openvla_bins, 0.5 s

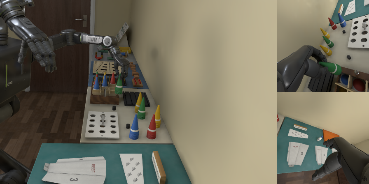R -313 -89 785, -10 92 38, 94 21 -26, 96, tips 15 -12 123, 21 106 124, 4 106 125, -13 107 122, -28 104 102. L -109 -91 1532, -5 94 35, -76 -26 59, 11, tips 15 -33 124, 24 -60 125, 6 -58 125, -10 -43 56, -22 -42 51. Base. Camera 680, 10 -92 -38

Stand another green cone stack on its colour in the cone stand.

128 128 128 128 128 128 255 128 128 128 128 128 128 128 128 128 128 128 128 128 128 128 100 87 202 128 128 128 0 128 128 128 128 128 128 128 128 128 128 128 128 128 128 128 128 128 128
